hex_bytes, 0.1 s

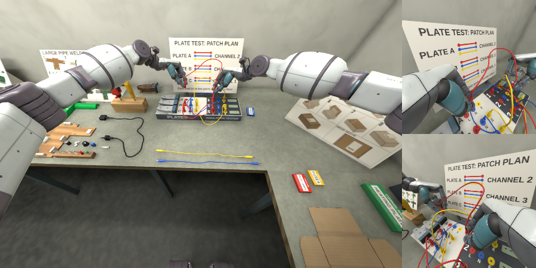R 81 414 654, -63 77 -13, -21 0 98, 0, tips 21 44 153, 24 70 154, 9 55 79. L -100 411 713, 53 80 -27, -44 -2 -90, 0, tips 22 -43 153, 24 -70 155, 9 -56 78. Base. Camera 1353, 0 78 63, 100 0 0

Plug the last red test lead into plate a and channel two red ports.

800800800800800800FFF800800800800800800800800800800800800800800800FFF800800800800800800800800800800800800
